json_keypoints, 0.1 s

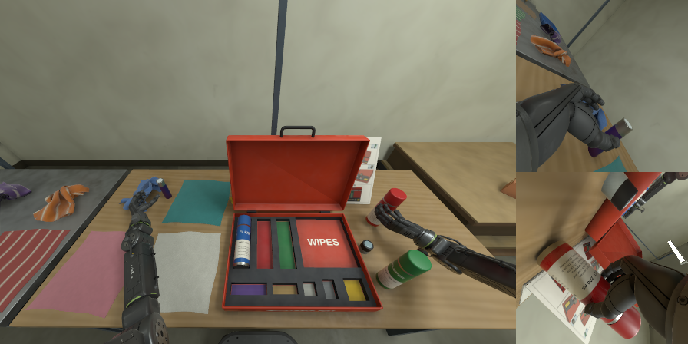R 511 -479 105, 100 0 0, 0 100 -1, 45, tips 15 9 105, 17 67 105, 3 67 105, -10 66 102, -23 62 92. L 587 444 98, 97 -26 0, -26 -97 1, 59, tips 12 -4 105, 18 -76 105, 3 -76 105, -11 -76 102, -23 -75 91. Base. Head 0 43. Camera 137 -2 649, 73 0 -68, 0 -100 0
{"right": {"points": [391.0, -479.0, 105.3, 510.9, -512.0, 105.6, 511.1, -446.9, 105.3], "thumb": [14.6, 9.5, 104.7], "index": [16.9, 67.3, 105.4], "middle": [2.8, 67.0, 105.1], "ring": [-10.2, 66.2, 101.9], "little": [-23.3, 62.0, 91.8]}, "left": {"points": [470.9, 475.5, 98.1, 576.5, 406.0, 97.7, 597.1, 482.8, 97.3], "thumb": [12.3, -3.6, 104.6], "index": [18.0, -75.6, 105.4], "middle": [3.1, -75.7, 105.3], "ring": [-10.9, -75.6, 102.0], "little": [-23.1, -75.0, 91.2]}, "base": [0.0, 0.0, 0.000], "head": [0.000, 0.751]}

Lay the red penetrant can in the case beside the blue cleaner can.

{"right": {"points": [388.5, -478.5, 146.9, 508.4, -503.9, 146.6, 508.6, -453.7, 146.4], "thumb": [13.4, 47.5, 92.7], "index": [16.8, 45.5, 100.6], "middle": [3.4, 54.8, 102.2], "ring": [-9.8, 60.9, 101.1], "little": [-23.2, 61.3, 91.8]}, "left": {"points": [470.4, 475.7, 98.3, 576.1, 406.3, 98.0, 596.6, 483.1, 97.5], "thumb": [12.3, -3.3, 104.6], "index": [18.0, -75.7, 105.4], "middle": [3.1, -75.8, 105.3], "ring": [-10.9, -75.7, 102.0], "little": [-23.2, -75.0, 91.2]}, "head": [-0.002, 0.750]}
